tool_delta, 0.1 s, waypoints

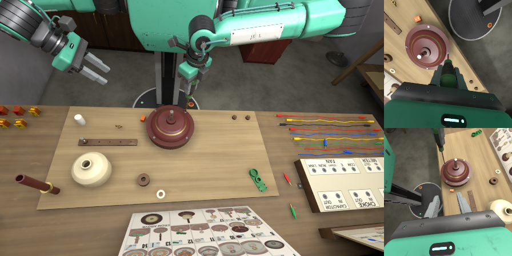R -218 433 423, 67 74 4, 7 -1 -100, 44. L 67 484 450, 0 100 -1, 68 1 73, 29. Base. Camera 694, 13 86 50, 99 -15 0

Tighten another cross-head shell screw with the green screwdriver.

R499501500500500500500 L500500502500501552471 B500500500
